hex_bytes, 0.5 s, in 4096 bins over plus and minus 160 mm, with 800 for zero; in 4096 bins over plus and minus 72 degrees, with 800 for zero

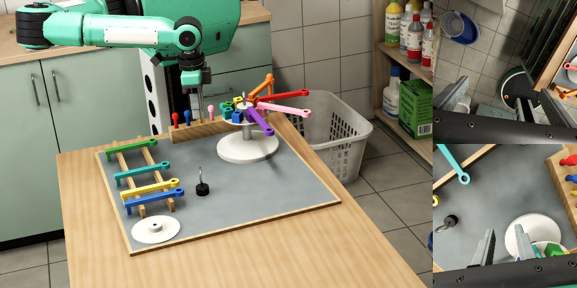R -119 773 1679, 1 100 -1, 7 1 100, 31. L 372 556 1897, 0 100 0, -90 0 -44, 110. Base. Camera 1794, -4 46 89, 100 9 0

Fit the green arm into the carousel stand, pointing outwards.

C04846933806802E7EB828018047FF800800800000800800800
